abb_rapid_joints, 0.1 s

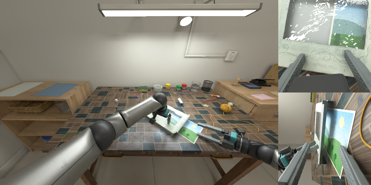R joints 7 66 -28 72 -16 51 -21, 447 -333 44, 67 70 -23, -17 -16 -97, 58. L joints 62 -6 -63 60 40 -75 25, 529 -137 37, 36 -23 -90, -53 -85 0, 80. Torso joints 145. Camera 100 1 480, 87 1 -50, 1 -100 0
T_ROB_R: MoveAbsJ [6.6,65.9,-27.6,72.1,-15.6,50.9,-21.4], vmax, fine, tool0;
T_ROB_R: g_MoveTo 57.7;
T_ROB_L: MoveAbsJ [61.7,-5.8,-63.4,60.0,40.4,-75.2,24.6], vmax, fine, tool0;
T_ROB_L: g_MoveTo 79.9;
Set_torso [145.5];

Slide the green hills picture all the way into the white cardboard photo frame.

T_ROB_R: MoveAbsJ [8.7,64.0,-28.8,70.8,-17.1,50.4,-21.4], vmax, fine, tool0;
T_ROB_L: MoveAbsJ [61.6,-6.0,-63.4,59.3,40.5,-74.8,24.3], vmax, fine, tool0;
T_ROB_L: g_MoveTo 80.0;
